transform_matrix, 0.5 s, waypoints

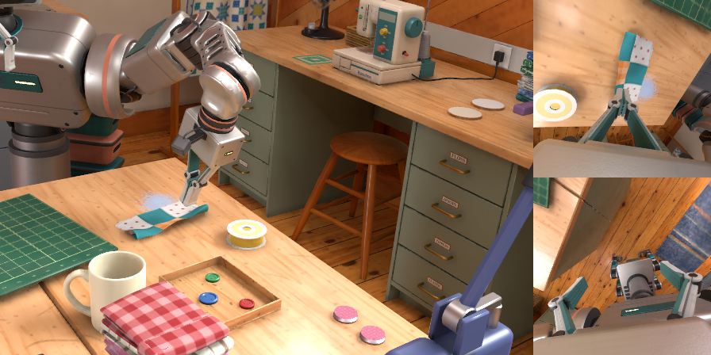R 414 61 194, 0 0 -100, 0 -100 0, 144. L 610 580 56, -23 -30 -93, -54 -76 38, 0. Camera 1769 878 630, -91 -12 -40, -16 98 7
right matrix: 1.000 0.000 -0.002 0.414 0.000 -1.000 0.001 0.061 -0.002 -0.001 -1.000 0.194; gripper: 0.144
left matrix: 0.811 -0.537 -0.234 0.610 -0.585 -0.755 -0.296 0.580 -0.017 0.377 -0.926 0.056; gripper: 0.000

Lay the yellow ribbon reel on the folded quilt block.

right matrix: 1.000 0.000 -0.001 0.414 0.000 -1.000 0.000 0.061 -0.001 0.000 -1.000 0.194
left matrix: 0.813 -0.582 -0.012 0.577 -0.582 -0.813 -0.015 0.590 -0.001 0.019 -1.000 0.047
